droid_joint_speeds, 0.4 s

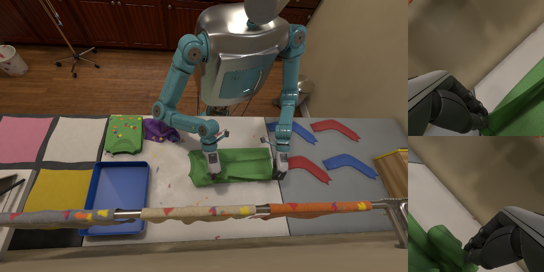R joints 25 33 -21 122 12 -86 39, 513 -255 111, 16 -2 -99, 98 -12 16, 0, tips 15 40 125, 22 50 126, 5 49 126. L joints 36 12 -42 93 -2 -55 35, 595 47 53, 35 -9 -93, -90 24 -36, 0, tips 14 -38 126, 22 -51 126, 5 -51 126. Torso joints 301. Base. Camera 685 -422 905, -41 21 -89, 29 95 9

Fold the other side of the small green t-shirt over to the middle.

[-0.26, -0.04, -0.07, 0.26, -0.36, -0.08, 0.23, 1.00, 0.000, 0.000, 0.000, 0.000, 0.000, 0.000, 0.000, 0.000, 0.000, -0.17, 0.05, 0.01, 0.11, -0.22, 0.17, 0.11, 1.00, 0.000, 0.000, 0.000, 0.000, 0.000, 0.000, 0.000, 0.000, 0.000, 0.000, 0.000, 0.000, 0.000]
